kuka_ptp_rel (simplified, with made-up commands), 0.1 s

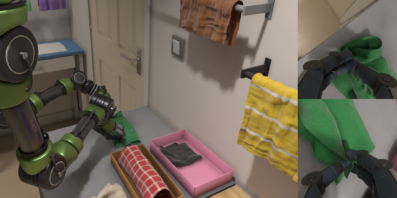R joints -39 4 98 15 -86 67, 488 76 29, 61 1 -79, 65 -58 50, 0, tips 0 -1 144, 12 5 147, -12 4 147. L joints 17 -8 108 43 -62 111, 523 269 31, 34 0 -94, 72 -64 26, 0, tips 0 6 144, 12 -1 146, -12 -4 146. Torso joints 636. Base. Camera 46 -898 796, 45 76 -47, 86 -50 2

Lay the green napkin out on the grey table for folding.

R: PTP_REL {A1 -0.11, A2 -0.16, A3 0.10, A4 -0.25, A5 0.18, A6 0.01}
L: PTP_REL {A1 0.13, A2 -0.33, A3 0.23, A4 0.20, A5 0.24, A6 -0.43}
